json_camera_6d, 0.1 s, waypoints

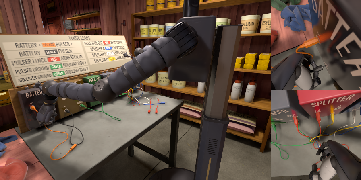R -6 -76 1117, -3 73 -68, -11 67 73, 16, tips 17 25 106, 17 69 108, 7 43 74, -10 41 66, -22 39 59. L -459 168 837, 5 57 82, 56 -69 45, 2, tips 16 -34 106, 18 -57 109, 7 -45 62, -10 -44 55, -23 -42 50. Base. Camera 471, -2 -95 -31
{"right": {"position": [-0.006, -0.076, 1.117], "rotation": [-0.993, -0.097, -0.060, -0.110, 0.672, 0.732], "gripper": 0.016, "thumb": [0.017, 0.025, 0.106], "index": [0.017, 0.069, 0.108], "middle": [0.007, 0.043, 0.074], "ring": [-0.010, 0.041, 0.066], "little": [-0.022, 0.039, 0.059]}, "left": {"position": [-0.459, 0.168, 0.837], "rotation": [-0.825, -0.438, 0.356, 0.562, -0.692, 0.453], "gripper": 0.002, "thumb": [0.016, -0.034, 0.106], "index": [0.018, -0.057, 0.109], "middle": [0.007, -0.045, 0.062], "ring": [-0.010, -0.044, 0.055], "little": [-0.023, -0.042, 0.050]}, "base": [0.000, 0.000, 0.000]}

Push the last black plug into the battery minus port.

{"right": {"position": [-0.006, -0.076, 1.118], "rotation": [-0.994, -0.097, -0.060, -0.110, 0.673, 0.732], "gripper": 0.018, "thumb": [0.017, 0.025, 0.106], "index": [0.017, 0.070, 0.108], "middle": [0.007, 0.043, 0.074], "ring": [-0.010, 0.041, 0.066], "little": [-0.021, 0.039, 0.059]}, "left": {"position": [-0.461, 0.166, 0.840], "rotation": [-0.824, -0.440, 0.357, 0.564, -0.691, 0.451], "gripper": 0.000, "thumb": [0.019, -0.050, 0.098], "index": [0.022, -0.041, 0.099], "middle": [0.007, -0.045, 0.062], "ring": [-0.010, -0.043, 0.056], "little": [-0.022, -0.042, 0.050]}, "base": [0.000, 0.000, 0.000]}
